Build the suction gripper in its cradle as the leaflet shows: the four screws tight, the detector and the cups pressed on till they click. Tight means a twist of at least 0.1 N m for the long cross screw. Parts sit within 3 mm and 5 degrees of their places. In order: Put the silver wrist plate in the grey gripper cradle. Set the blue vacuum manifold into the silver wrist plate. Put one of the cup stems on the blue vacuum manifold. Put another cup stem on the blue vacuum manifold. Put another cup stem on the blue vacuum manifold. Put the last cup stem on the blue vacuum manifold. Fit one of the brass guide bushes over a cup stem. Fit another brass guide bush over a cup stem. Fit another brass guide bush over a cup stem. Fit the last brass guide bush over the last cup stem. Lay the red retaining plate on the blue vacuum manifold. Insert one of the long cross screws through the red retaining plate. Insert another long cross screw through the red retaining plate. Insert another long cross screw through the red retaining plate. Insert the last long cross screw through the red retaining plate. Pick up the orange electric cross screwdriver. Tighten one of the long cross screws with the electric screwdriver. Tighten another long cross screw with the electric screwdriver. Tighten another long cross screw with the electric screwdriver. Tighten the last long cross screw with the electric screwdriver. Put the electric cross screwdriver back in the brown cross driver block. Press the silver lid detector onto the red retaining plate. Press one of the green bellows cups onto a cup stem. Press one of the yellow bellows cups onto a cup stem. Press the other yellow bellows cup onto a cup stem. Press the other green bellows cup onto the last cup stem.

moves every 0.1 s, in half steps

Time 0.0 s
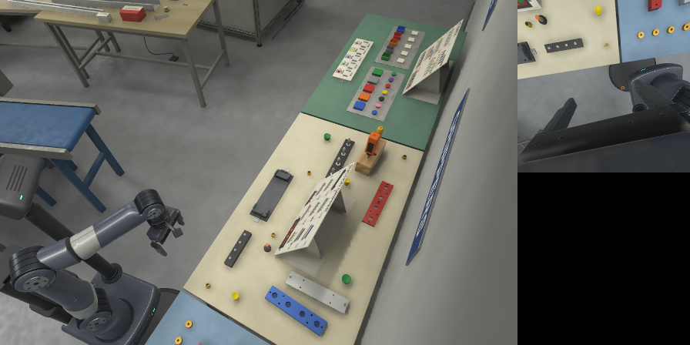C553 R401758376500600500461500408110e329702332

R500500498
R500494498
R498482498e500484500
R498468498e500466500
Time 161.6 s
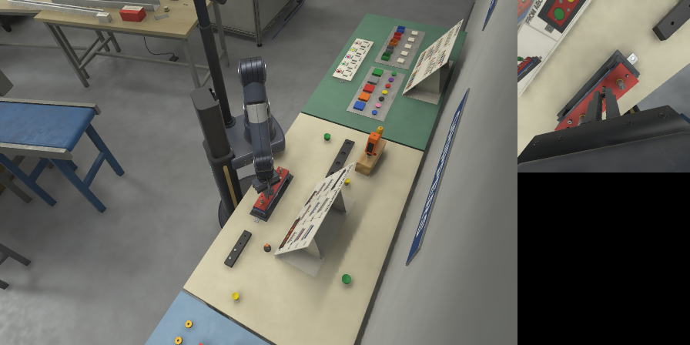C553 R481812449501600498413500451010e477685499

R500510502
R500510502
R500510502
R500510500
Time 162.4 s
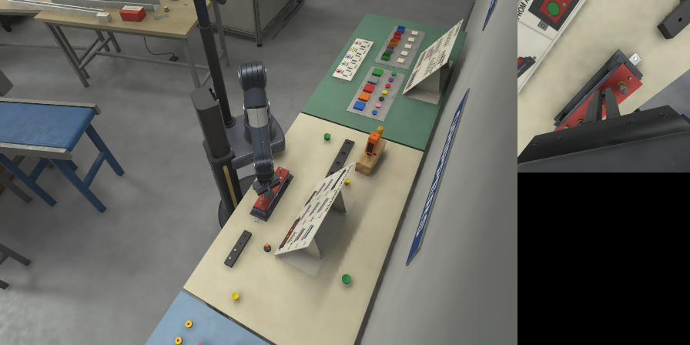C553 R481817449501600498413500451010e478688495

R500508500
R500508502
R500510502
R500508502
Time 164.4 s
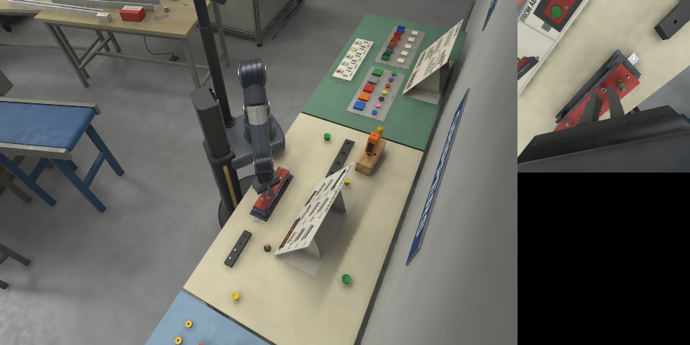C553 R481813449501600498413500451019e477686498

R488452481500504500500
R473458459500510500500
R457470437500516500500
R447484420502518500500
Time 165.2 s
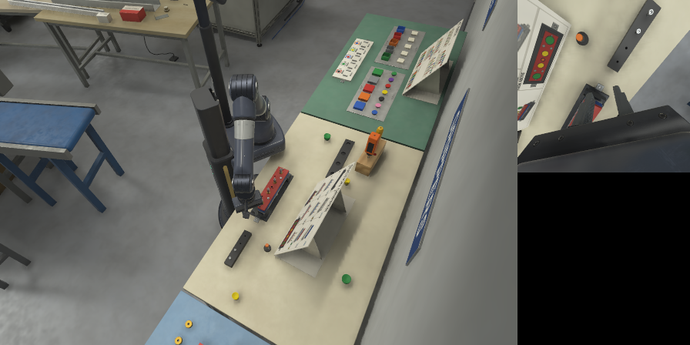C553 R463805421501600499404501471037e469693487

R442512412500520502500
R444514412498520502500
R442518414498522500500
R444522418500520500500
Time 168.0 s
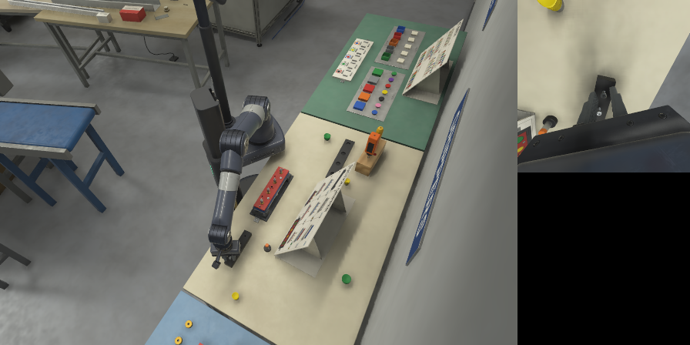C553 R438828384500600500400500502025e456732458

R500498502500500500475
hold
hold
hold
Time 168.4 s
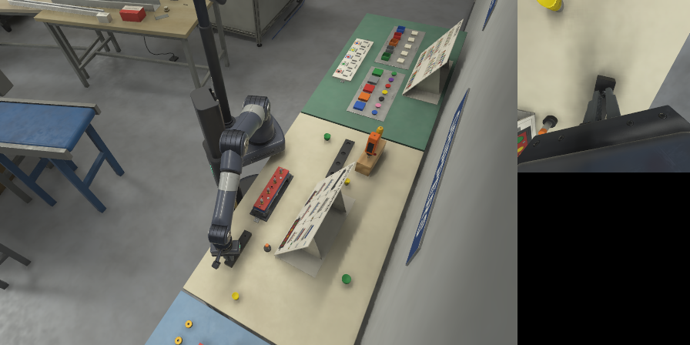C553 R438828384500600500400500502011e456732458

hold
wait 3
R502490504
R502480504
R500470502
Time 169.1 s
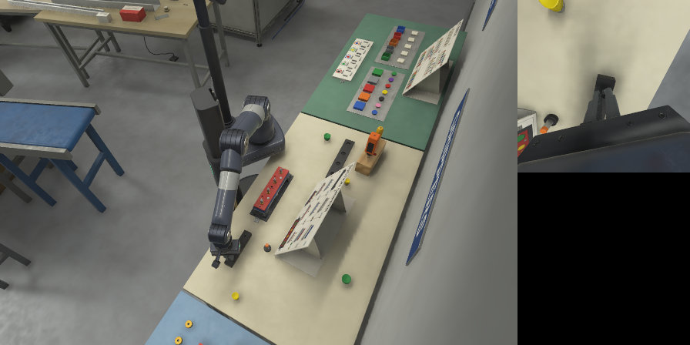C553 R438826384500600500400500502010e456731458

R500464504500498500500
R505454511500496500500
R515444524500494500500
R528436547500488502500
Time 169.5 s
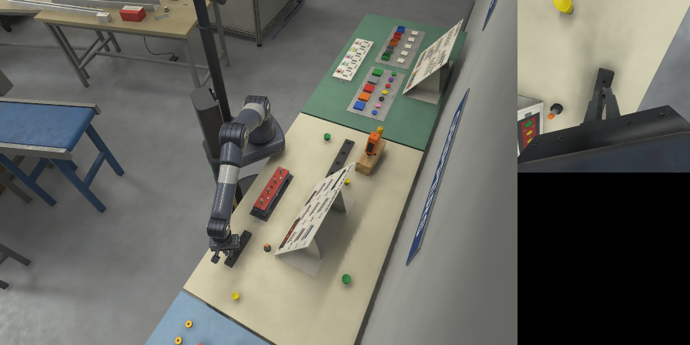C553 R440817387500600500400500499010e457723462

R536434568500484500500
R544438582500482500500
R546448585502482500500
R548454587502482500500
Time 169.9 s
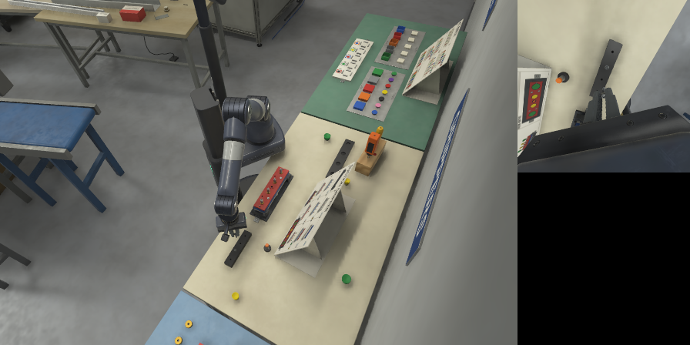C553 R447806400500600499401500488010e462704475

R548460589502482500500
R549466591502482500500
R549470593502482500500
R551478593500482500500
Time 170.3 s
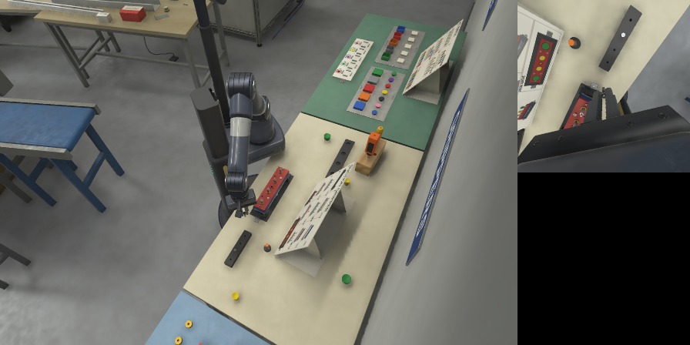C553 R457798420500600500403500474010e468690491

R551484595500482500500
R553494595502482500500
R551506593502482500500
R544526584502484500500
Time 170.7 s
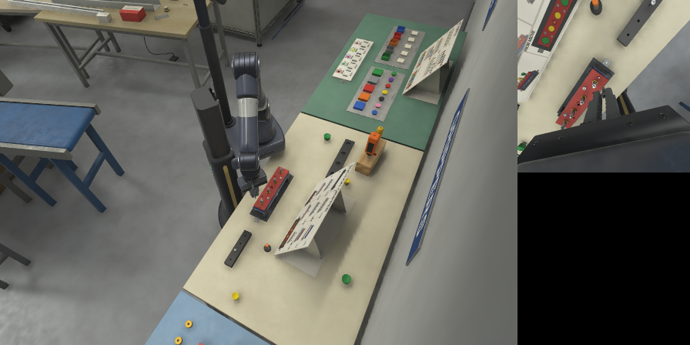C553 R469796442499600500408499460010e473682506

R536542568500486498500
R525550543500488498500
R513550523500492500500
R505542507502496500500
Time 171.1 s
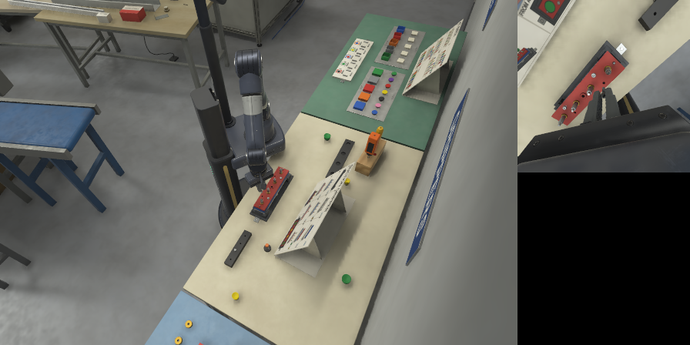C553 R475806453500600500412500452010e475682506

R502528502
R500516502
R500508502
hold
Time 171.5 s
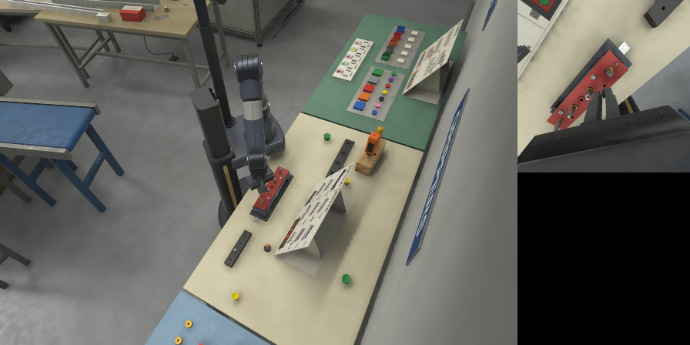C553 R475811453500600501413500451010e475684502

hold
R502500500
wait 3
R500500502
hold
R500500500
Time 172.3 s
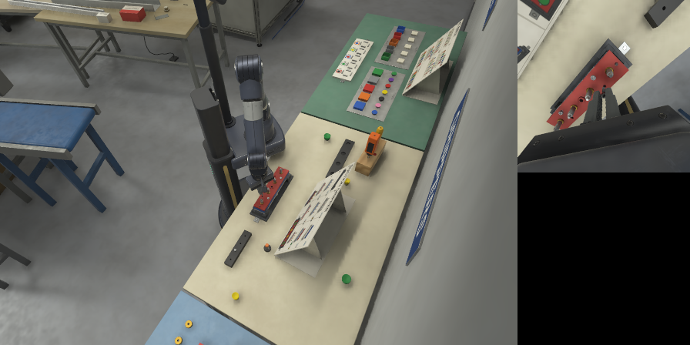C553 R475811453500600501413500452010e475684502

hold
hold
hold
R500500502498500500500
R498502502
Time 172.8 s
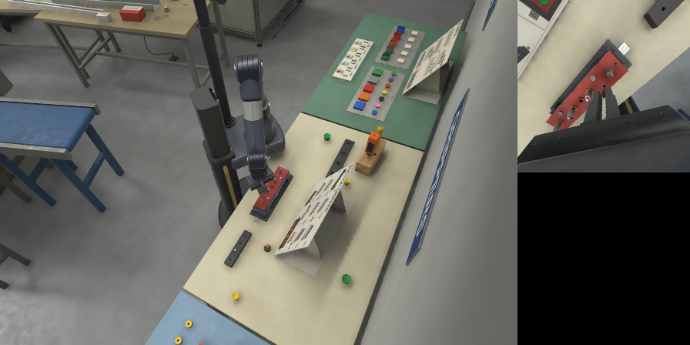C553 R475811453500600500413500452010e475684502

R498506502498500500500
R500508502
R500510502
R500510502
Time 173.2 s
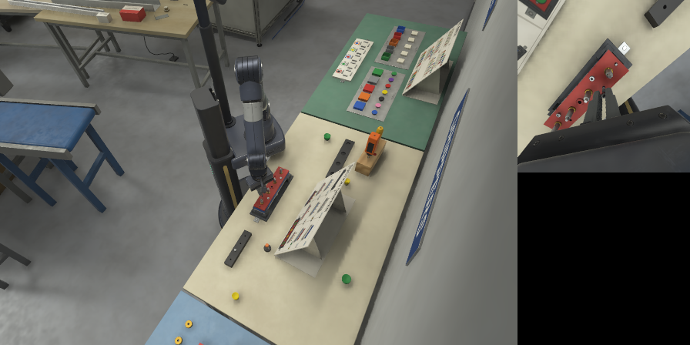C553 R474813453500600499413500452010e475685500

R500510500
R502510500
R502510500
R502510502
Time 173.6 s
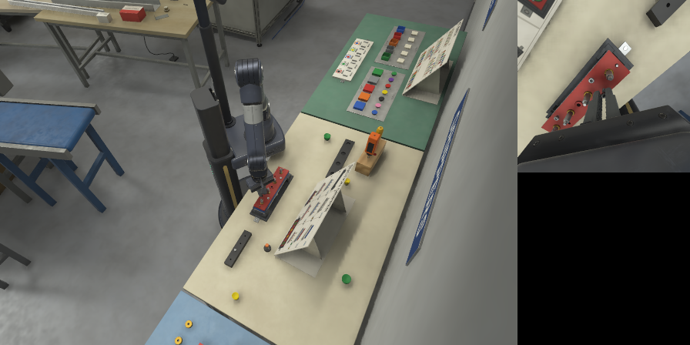C553 R474815453500600499413500452010e475686498

R500510502
R500510500
R500510500
R500510502
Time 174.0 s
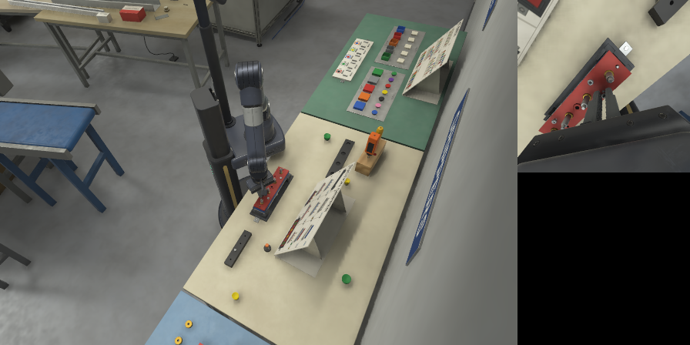C553 R474818453500600499413500452010e475687496

R500510502
R502510500
R502508500
hold
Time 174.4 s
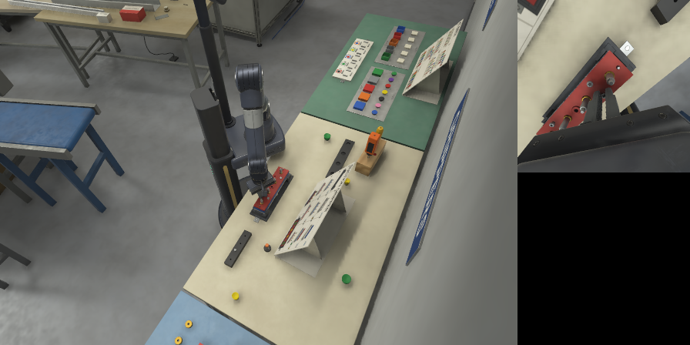C553 R474820453500600499412500452010e475688494

hold
hold
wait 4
R500500502500500500514
R500500502500500500509
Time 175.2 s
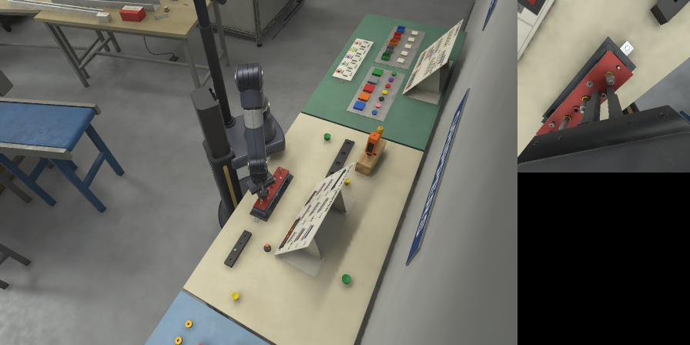C553 R474820453500600499413500452016e475688494

hold
hold
R502496500
R502482500
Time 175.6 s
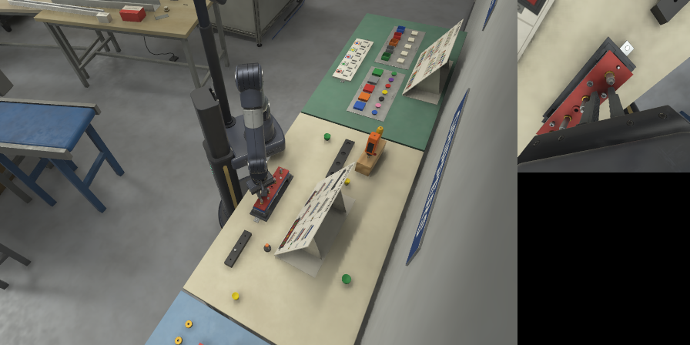C553 R474819453500600499412500452019e475688495

R500468502
R500458502
R498452496500498500518
R489452477500494500500
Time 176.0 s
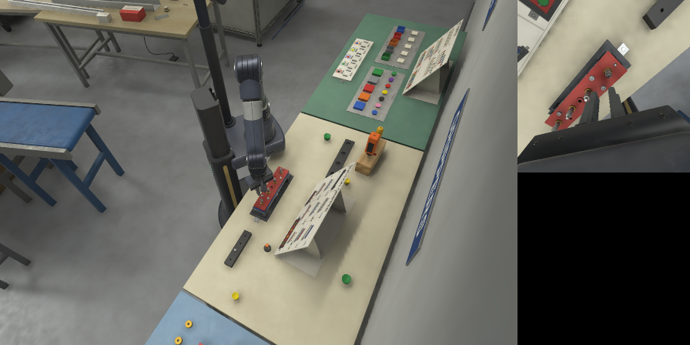C553 R474810452500600499413500450025e474684502

R477458454500488500500
R464472428500482500500
R454486411500478500500
R449496403500478500500
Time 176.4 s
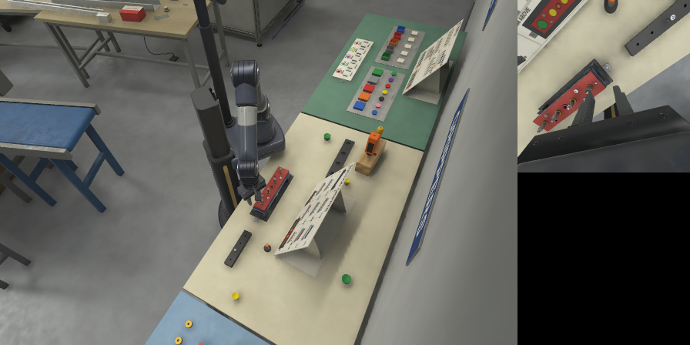C553 R467804438500600499420500440037e471686497

R449502405500478500500
R451508405500476500500
R451514405498476502500
R451518405498476502500
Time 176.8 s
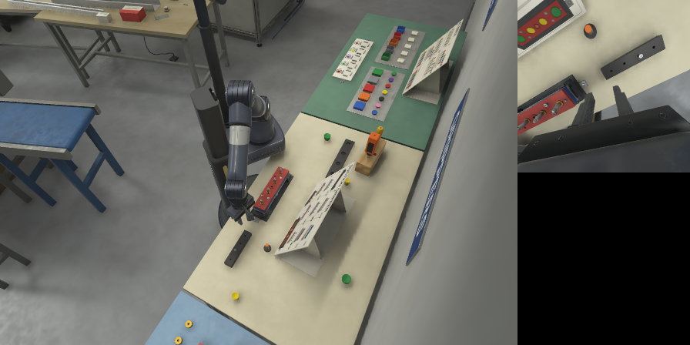C553 R454806415500600500433500426037e466696483

R453524407498478500500
R456532412498478500500
R461536426500480500500
R472538445500484502500
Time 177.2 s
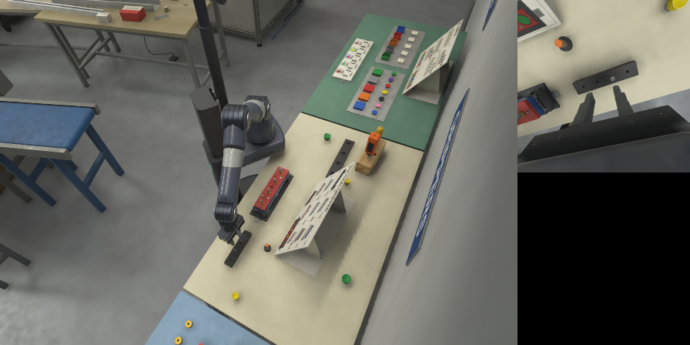C553 R446812398501600500444501417037e460711469

R482540464498490502500
R492536483498494500500
R497526494498496500500
R500514500
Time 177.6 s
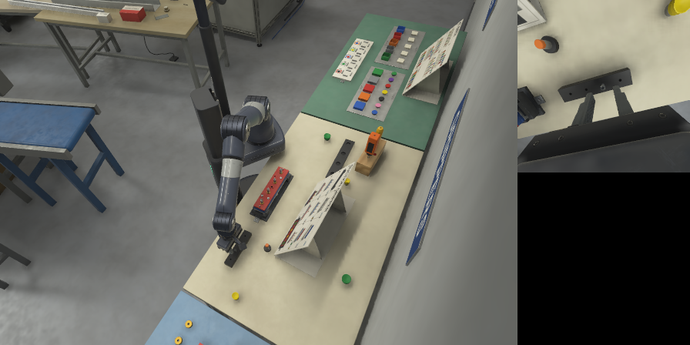C553 R443820393500600500449500414037e459719464

R502506502
R502502504
hold
R500498502
hold
